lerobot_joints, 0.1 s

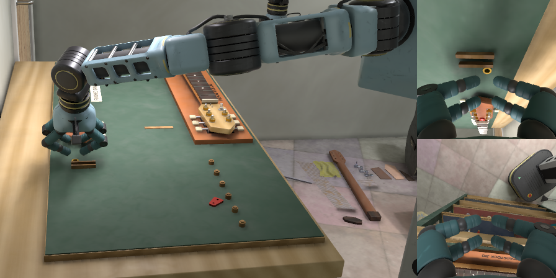R joints 112 55 -122 104 -81 74 83, 474 -264 102, 0 0 -100, -78 63 0, 13, tips 19 -15 109, 19 15 109, -19 14 109, -19 -14 109. L joints 81 55 -100 44 -60 63 25, 591 467 32, 26 -28 -93, 73 69 0, 17, tips 19 17 109, 19 -16 109, -19 -16 109, -19 16 109. Torso joints 722. Base. Camera -195 1331 574, 44 -81 -40, -86 -50 7
{"right_j1.pos": 112.4, "right_j2.pos": 55.1, "right_j3.pos": -122.3, "right_j4.pos": 103.8, "right_j5.pos": -80.9, "right_j6.pos": 73.9, "right_j7.pos": 82.6, "right_grip.pos": 12, "right_thumb_x.pos": 18.6, "right_thumb_y.pos": -14.8, "right_thumb_z.pos": 109.4, "right_index_x.pos": 18.6, "right_index_y.pos": 14.6, "right_index_z.pos": 108.9, "right_middle_x.pos": -18.6, "right_middle_y.pos": 14.1, "right_middle_z.pos": 108.6, "right_ring_x.pos": -18.6, "right_ring_y.pos": -14.3, "right_ring_z.pos": 109.0, "left_j1.pos": 80.9, "left_j2.pos": 54.7, "left_j3.pos": -100.0, "left_j4.pos": 44.4, "left_j5.pos": -60.1, "left_j6.pos": 63.2, "left_j7.pos": 24.5, "left_grip.pos": 15, "left_thumb_x.pos": 18.6, "left_thumb_y.pos": 16.8, "left_thumb_z.pos": 108.6, "left_index_x.pos": 18.6, "left_index_y.pos": -16.3, "left_index_z.pos": 109.2, "left_middle_x.pos": -18.6, "left_middle_y.pos": -16.3, "left_middle_z.pos": 109.0, "left_ring_x.pos": -18.6, "left_ring_y.pos": 16.1, "left_ring_z.pos": 108.9, "t1.pos": 722.2, "forward.pos": 0.0, "left.pos": 0.0, "turn_left.pos": 0.0}

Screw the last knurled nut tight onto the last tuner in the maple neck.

{"right_j1.pos": 112.4, "right_j2.pos": 55.2, "right_j3.pos": -122.3, "right_j4.pos": 103.9, "right_j5.pos": -80.9, "right_j6.pos": 73.9, "right_j7.pos": 82.6, "right_grip.pos": 12, "right_thumb_x.pos": 18.6, "right_thumb_y.pos": -15.1, "right_thumb_z.pos": 109.5, "right_index_x.pos": 18.6, "right_index_y.pos": 14.5, "right_index_z.pos": 108.9, "right_middle_x.pos": -18.6, "right_middle_y.pos": 13.9, "right_middle_z.pos": 108.8, "right_ring_x.pos": -18.6, "right_ring_y.pos": -14.1, "right_ring_z.pos": 108.9, "left_j1.pos": 79.3, "left_j2.pos": 53.8, "left_j3.pos": -99.7, "left_j4.pos": 42.9, "left_j5.pos": -59.4, "left_j6.pos": 62.3, "left_j7.pos": 23.4, "left_grip.pos": 15, "left_thumb_x.pos": 18.6, "left_thumb_y.pos": 16.9, "left_thumb_z.pos": 108.6, "left_index_x.pos": 18.6, "left_index_y.pos": -16.5, "left_index_z.pos": 108.4, "left_middle_x.pos": -18.6, "left_middle_y.pos": -15.7, "left_middle_z.pos": 108.7, "left_ring_x.pos": -18.6, "left_ring_y.pos": 16.3, "left_ring_z.pos": 109.0, "t1.pos": 722.2, "forward.pos": 0.1, "left.pos": -0.1, "turn_left.pos": 0.0}
